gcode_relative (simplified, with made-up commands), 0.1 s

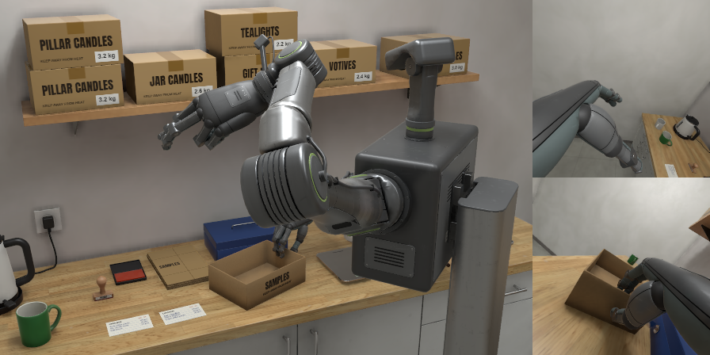R 572 -308 69, 13 44 -89, 32 83 45, 28, tips 18 33 148, 28 79 149, 8 79 149, -12 48 79, -25 46 71. L 364 429 696, 66 -18 -73, -34 -94 -8, 114, tips 18 13 147, 28 -124 148, 8 -124 149, -12 -48 79, -26 -46 71. Camera -350 1379 1029, 48 -81 -34, -86 -50 -1

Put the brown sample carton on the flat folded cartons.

T1 G91 G1 X0.0 Y0.0 Z0.0 A0.0 B0.0 C0.0 S19.4
T1 M100 (thumb) 0.1 2.1 0.0
T1 M100 (index) 0.0 -1.9 0.0
T1 M100 (middle) 0.0 -1.9 0.0
